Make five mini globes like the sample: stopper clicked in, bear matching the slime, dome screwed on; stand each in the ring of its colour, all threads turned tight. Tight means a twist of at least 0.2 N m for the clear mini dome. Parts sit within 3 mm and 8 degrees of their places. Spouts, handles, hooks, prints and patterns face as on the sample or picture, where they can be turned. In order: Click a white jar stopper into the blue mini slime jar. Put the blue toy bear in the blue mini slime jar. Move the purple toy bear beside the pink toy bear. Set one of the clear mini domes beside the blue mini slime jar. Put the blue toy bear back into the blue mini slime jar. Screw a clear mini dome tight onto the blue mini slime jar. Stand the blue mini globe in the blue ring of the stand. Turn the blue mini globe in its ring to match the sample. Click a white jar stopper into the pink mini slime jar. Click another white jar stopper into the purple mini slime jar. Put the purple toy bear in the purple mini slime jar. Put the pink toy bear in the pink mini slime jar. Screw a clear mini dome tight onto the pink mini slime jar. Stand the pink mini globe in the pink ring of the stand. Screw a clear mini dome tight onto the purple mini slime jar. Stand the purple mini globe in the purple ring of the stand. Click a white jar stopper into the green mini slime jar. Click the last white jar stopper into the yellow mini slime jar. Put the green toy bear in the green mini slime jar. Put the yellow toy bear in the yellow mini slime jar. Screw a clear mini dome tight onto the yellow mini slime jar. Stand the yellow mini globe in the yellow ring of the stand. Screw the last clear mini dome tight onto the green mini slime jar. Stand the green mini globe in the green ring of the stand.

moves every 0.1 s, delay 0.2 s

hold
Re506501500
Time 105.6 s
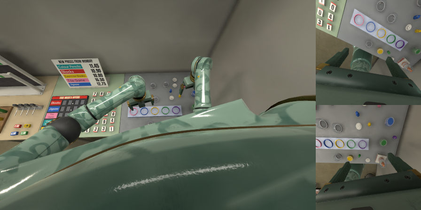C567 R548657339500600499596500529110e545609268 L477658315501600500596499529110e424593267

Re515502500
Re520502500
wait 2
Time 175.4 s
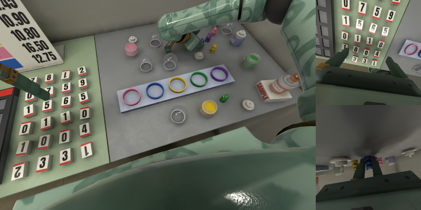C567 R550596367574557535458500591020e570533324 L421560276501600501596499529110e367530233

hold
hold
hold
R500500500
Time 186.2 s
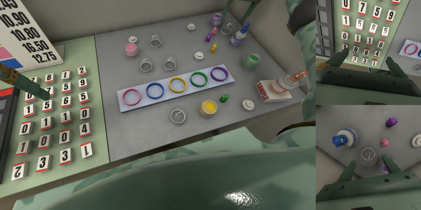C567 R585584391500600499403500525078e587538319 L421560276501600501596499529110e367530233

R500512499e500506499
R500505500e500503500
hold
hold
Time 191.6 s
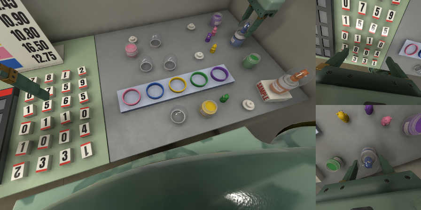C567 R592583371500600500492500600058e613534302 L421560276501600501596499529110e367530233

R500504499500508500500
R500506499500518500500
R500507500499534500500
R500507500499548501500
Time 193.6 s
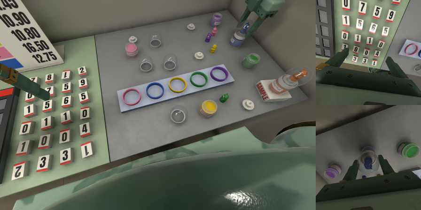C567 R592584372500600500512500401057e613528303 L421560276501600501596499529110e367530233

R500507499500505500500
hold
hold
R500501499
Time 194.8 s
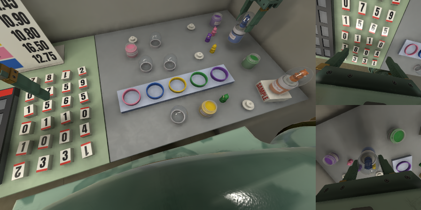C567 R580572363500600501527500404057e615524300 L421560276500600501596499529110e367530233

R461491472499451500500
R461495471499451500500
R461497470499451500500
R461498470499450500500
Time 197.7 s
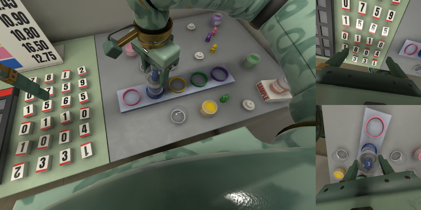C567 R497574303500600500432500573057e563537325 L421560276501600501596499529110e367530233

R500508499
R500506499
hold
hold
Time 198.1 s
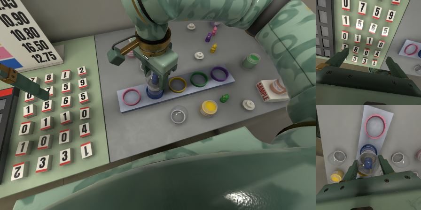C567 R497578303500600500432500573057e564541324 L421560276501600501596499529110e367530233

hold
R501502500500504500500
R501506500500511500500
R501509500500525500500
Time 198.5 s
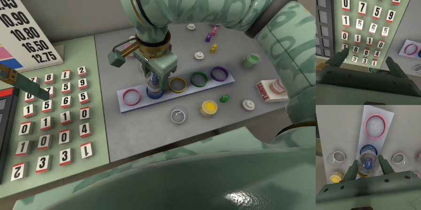C567 R497579303500600500432500573057e564541324 L421560276501600501596499529110e367530233

R501509500500542500500
R501509500499553500500
R501507499499557500500
R501507499499557499500
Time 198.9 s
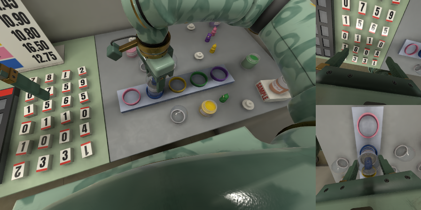C567 R497580304500600500461500592057e565538325 L421560276500600501596499529110e367530233

R501507499499557499500
R501507499499558499500
R501507499499558500500
R501507499500557500500
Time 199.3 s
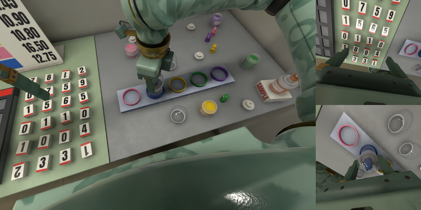C567 R497580303500600500540500592057e566527324 L421560276500600501596499529110e367530233

R501506499500557500500
R501507499499558499500
R501507499499558500500
R501507499499546500500
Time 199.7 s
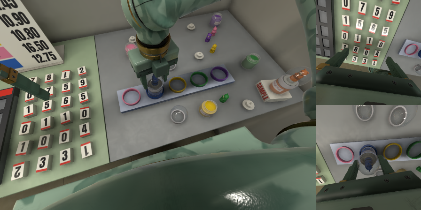C567 R497580303500600500594500533057e566517323 L421560276500600501596499529110e367530233

R501506499500526499500
R501506499500511499500
hold
hold
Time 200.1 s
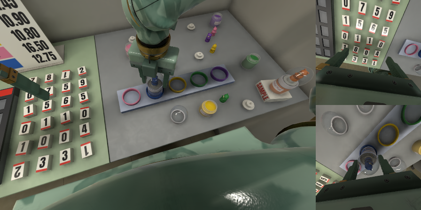C567 R497580303500600500596500472057e565509321 L421560276500600501596499529110e367530233

R501504499
R501502499499500499500
R501501499
R501501499499500500500
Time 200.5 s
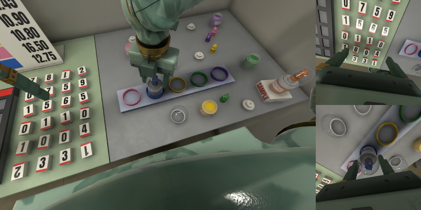C567 R497580303500600500595500469057e565509321 L421560276501600501596499529110e367530233

hold
hold
R500499500500500500500
hold
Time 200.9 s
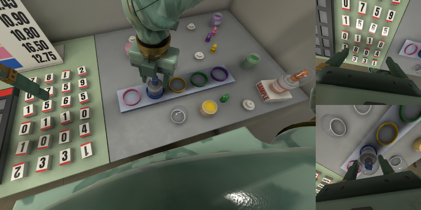C567 R497580303500600500595500469057e565509321 L421560276500600501596499529110e367530233

hold
hold
R500500499500500500514
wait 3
R501500500500499500500
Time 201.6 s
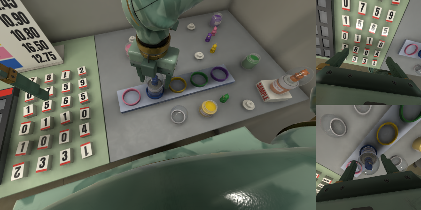C567 R497580303500600500595500469071e565509321 L421560276500600501596499529110e367530233

R501500499500487499500
R501501499499471499500
R501501499499458500500
R501500500500451501500
R500500499500447501500e502522505
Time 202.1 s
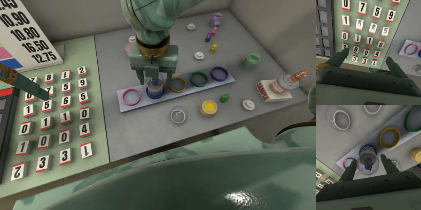C567 R497581303501600499600499496071e565511321 L421560276501600501596499529110e367530233

R500500499500447500500
R500500500500447500500
R500499500500447500500e500521503
R500499500500446500500
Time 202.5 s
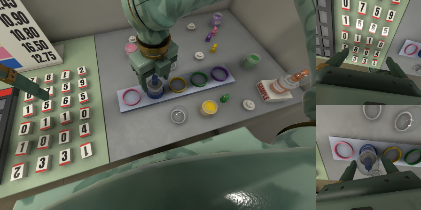C567 R497581303500600499582501558071e566519323 L421560276501600501596499529110e367530233

R500500500500446501500
R500500499500447501500
R501500499500447500500e498522501
R501499499501447500500
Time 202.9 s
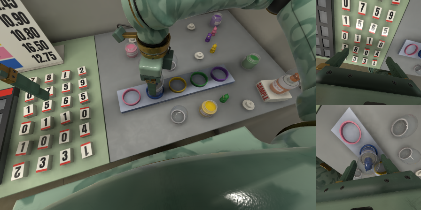C567 R497581303500600499518501598071e566528324 L421560276500600501596499529110e367530233

R500500500500447500500
R500500500500447500500e495521499
R500500500500446501500
R500499499500446501500
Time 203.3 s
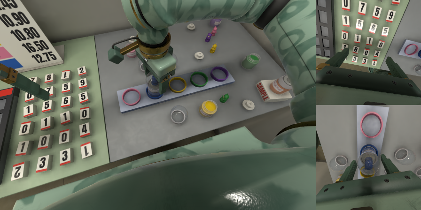C567 R497581303501600499436501577071e565536324 L421560276500600501596499529110e367530233

R500499499500447500500
R500500499500447500500
R500500499500447500500e499506500
R500499500500447501500e500499501
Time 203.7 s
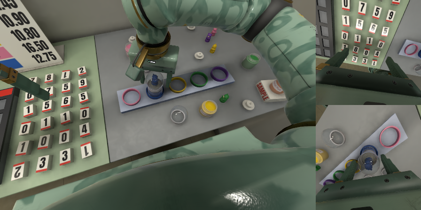C567 R497580303501600499401501511071e564544324 L421560276501600501596499529110e367530233

R500499500500447501500e501497501
R501499500500451501500e501498500
R501499499500457500500
R500499499500472500500
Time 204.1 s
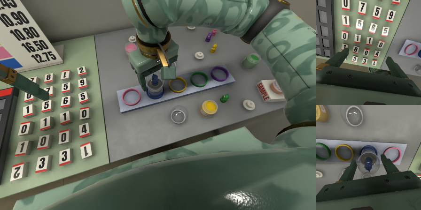C567 R497580303501600499421500439071e563545324 L421560276501600501596499529110e367530233

R500500499500488500500
R500500500
hold
R500500500500500500460
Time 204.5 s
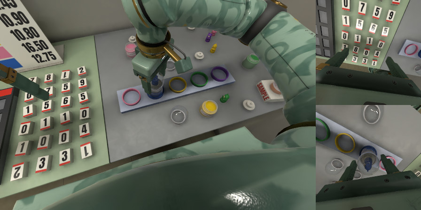C567 R497580303501600499446499416071e563546323 L421560276501600501596499529110e367530233

R500500499500500500460
R501499499500500500460
R501500499500501500490
R500503500500501500490
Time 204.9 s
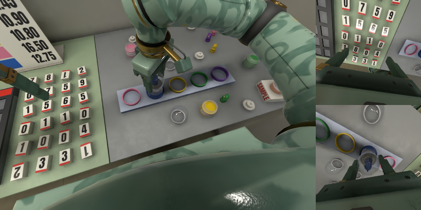C567 R497580303501600499446499416058e563546323 L421560276500600501596499529110e367530233

R500506500500500500490
R500508499
hold
hold
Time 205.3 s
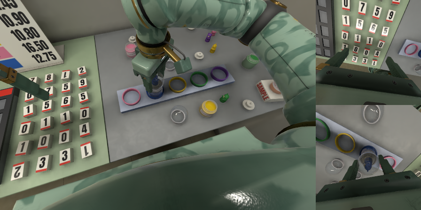C567 R497580303501600499445500416058e563546324 L421560276500600501596499529110e367530233

R501509500499506500500
R501510500499515500500
R501510499500531500500
R501509499500546499500
R501508500499555499500
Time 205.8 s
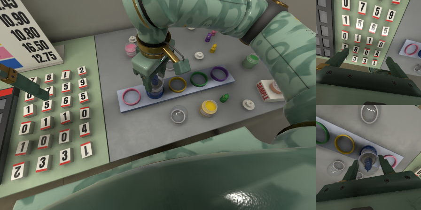C567 R497580303500600499438499422058e563546324 L421560276500600501596499529110e367530233

R501507500499557499500
R501507500499557498500
R501507500499557498500
R502508500500558498500
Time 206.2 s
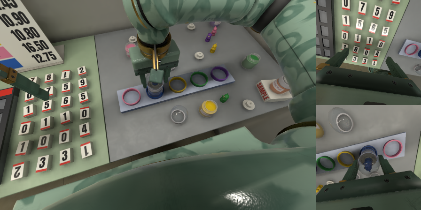C567 R497580303499600499404499472058e565537325 L421560276500600501596499529110e367530233

R502508500500558498500
R502507499499558498500
R502508499499558499500
R502508499499558499500
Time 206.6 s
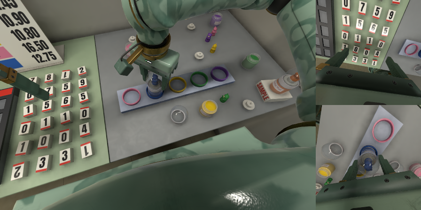C567 R497581303500600500420500560058e566527325 L421560276500600501596499529110e367530233

R502508499499557498500
R502507499498550498500
R502508498499542499500
R502508498499537499500
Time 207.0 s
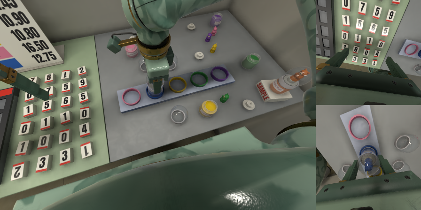C567 R497581303499600500479500598058e566517323 L421560276500600501596499529110e367530233

R502507498499535499500
R502508498498535499500
R502508498499535500500
R502507498499529500500
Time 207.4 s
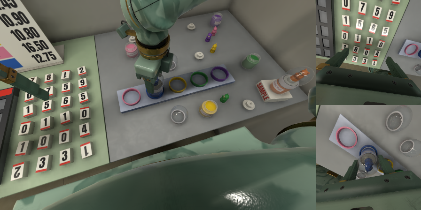C567 R497581303500600500543500590058e565510321 L421560276500600501596499529110e367530233

R502507498499520500500
R500500500500491500500
hold
hold
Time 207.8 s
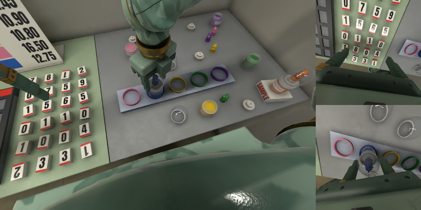C567 R497581303500600500574500568058e565506320 L421560276501600501596499529110e367530233

hold
hold
R500499499500485499500
R499498499501470499500
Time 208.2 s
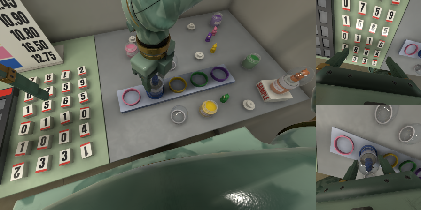C567 R497581303500600500564500577058e565507320 L421560276500600501596499529110e367530233

R499498500501459500500
R500499500500455500500
R500500499499452500500
R500500499500452499500
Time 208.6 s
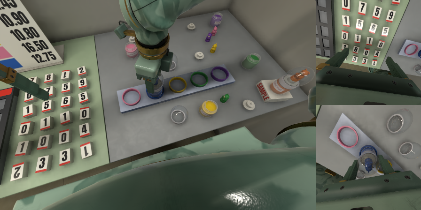C567 R496580303500600501524499597058e565510321 L421560276501600501596499529110e367530233

R500499500500452499500
R500499500500451500500e502522504
R500500500500451500500
R500500499500452500500
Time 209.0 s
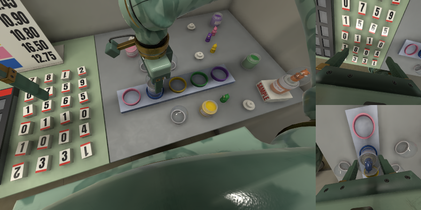C567 R496580303501600500456500590058e565518323 L421560276501600501596499529110e367530233

R500500499500452500500
R500500499500451500500
R501500500500451499500
R500499499500452499500e497520501
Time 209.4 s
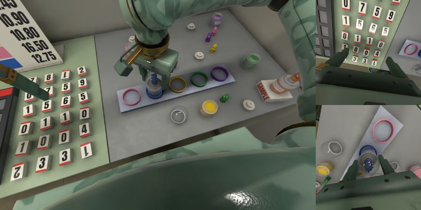C567 R496580303500600500408500540058e565526324 L421560276501600501596499529110e367530233

R500499499500452500500
R500500499500451500500
R500500500500451500500
R500500500500452500500
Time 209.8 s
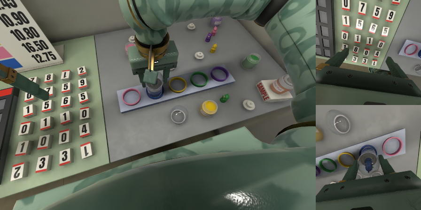C567 R496580303500600500404501471058e565534324 L421560276501600501596499529110e367530233

R500499500500452500500e496520498
R500499499500451500500
R500500499500451500500e495512498
R500500499500452500500e497505499
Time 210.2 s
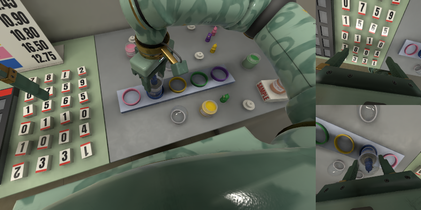C567 R496580303500600500446500416058e563542324 L421560276500600501596499529110e367530233

R500499500500452500500e499502500
R501499500500452500500e500499500
R500499500500456500500e501497500
R500499499500463500500
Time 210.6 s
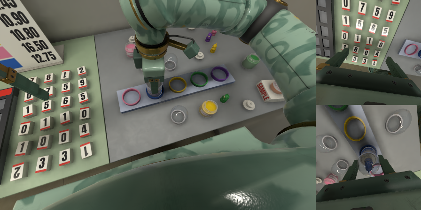C567 R496580303501600500513500401058e562545324 L421560276501600501596499529110e367530233

R500500499500478500500
R500502500
hold
hold
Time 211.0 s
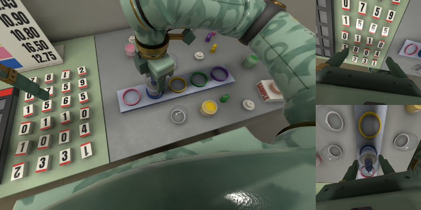C567 R496581303500600500553500415058e562546324 L421560276500600501596499529110e367530233

hold
hold
R500500499501500500512
hold
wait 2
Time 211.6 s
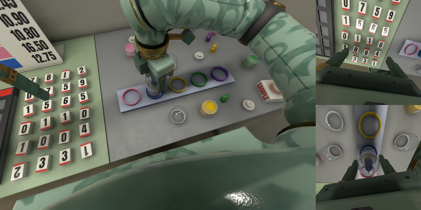C567 R496581303501600500554500416071e562546323 L421560276500600501596499529110e367530233

R501496500
R500490500
R500481500
R500471500499501500500
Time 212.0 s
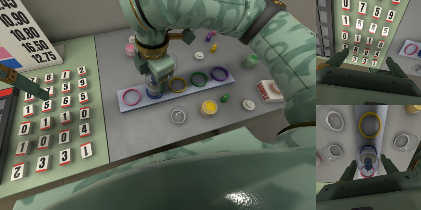C567 R496580303501600501554500416070e562546324 L421560276501600501596499529110e367530233

R498465508499505500500
R495465519500512500500
R492472534500522500500e501465499
R488481548500531500500
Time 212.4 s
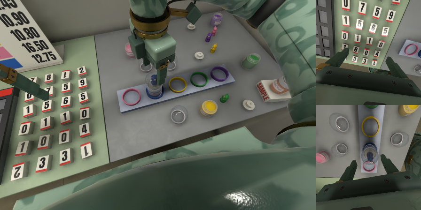C567 R496568306500600500549500413070e562536325 L421560276500600501596499529110e367530233

R486489558501537500500
R485495562501539500500
R485500562501539501500
R485504560501538501500
